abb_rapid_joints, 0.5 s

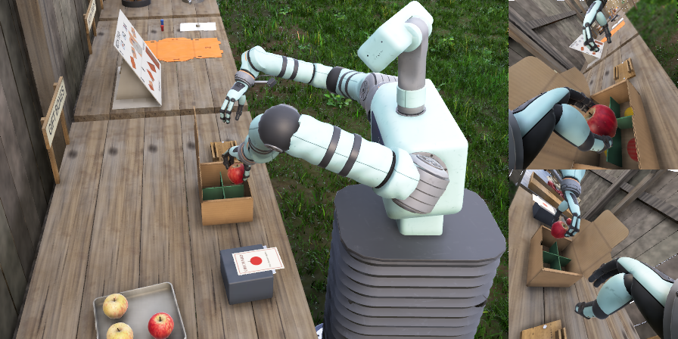R joints 22 70 4 97 131 -82 -21, 489 -370 181, 15 21 -97, 55 79 26, 40, tips 13 13 104, 17 66 106, 3 66 105. L joints 122 25 -114 103 46 -32 110, 461 -132 141, 8 -16 -98, -66 73 -18, 52, tips 12 -9 104, 18 -73 105, 3 -73 105. Torso joints 227. Base. Camera 399 1135 1008, 1 -83 -56, -100 -2 1
T_ROB_R: MoveAbsJ [21.5,70.2,3.6,96.6,130.6,-81.8,-21.1], vmax, fine, tool0;
T_ROB_R: g_MoveTo 40.2;
T_ROB_R: Set_thumb [12.9,13.1,104.5];
T_ROB_R: Set_index [17.3,65.6,105.8];
T_ROB_R: Set_middle [2.9,66.1,105.3];
T_ROB_L: MoveAbsJ [122.1,25.2,-113.6,103.1,46.1,-31.6,109.8], vmax, fine, tool0;
T_ROB_L: g_MoveTo 51.6;
T_ROB_L: Set_thumb [12.4,-8.8,104.3];
T_ROB_L: Set_index [18.0,-73.3,105.5];
T_ROB_L: Set_middle [3.3,-72.6,104.9];
Set_torso [226.9];
Set_base [0.0,0.0,0.0];

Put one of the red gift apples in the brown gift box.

T_ROB_R: MoveAbsJ [21.5,70.1,3.6,96.5,130.5,-81.8,-21.1], vmax, fine, tool0;
T_ROB_R: g_MoveTo 40.4;
T_ROB_R: Set_thumb [13.0,13.0,104.5];
T_ROB_R: Set_index [17.2,65.8,105.8];
T_ROB_R: Set_middle [3.0,66.2,105.3];
T_ROB_L: MoveAbsJ [113.3,22.8,-112.6,100.4,39.4,-35.3,111.6], vmax, fine, tool0;
T_ROB_L: g_MoveTo 36.7;
T_ROB_L: Set_thumb [13.6,-19.6,103.2];
T_ROB_L: Set_index [17.6,-65.7,105.4];
T_ROB_L: Set_middle [3.4,-67.7,104.3];
Set_base [0.1,0.2,0.0];
